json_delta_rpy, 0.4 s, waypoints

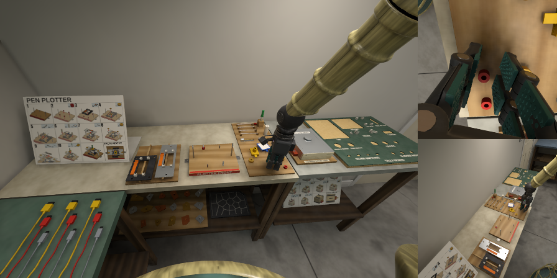R 588 -303 41, 0 0 -100, 95 -32 0, 25. Base. Head -3 39. Camera 136 -5 550, 78 -4 -63, -5 -100 0

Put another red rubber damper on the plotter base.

{"arm": {"position": {"x": -0.3, "y": -0.4, "z": -11.8}, "rotation": {"roll": 0.0, "pitch": -0.1, "yaw": 0.0}}}
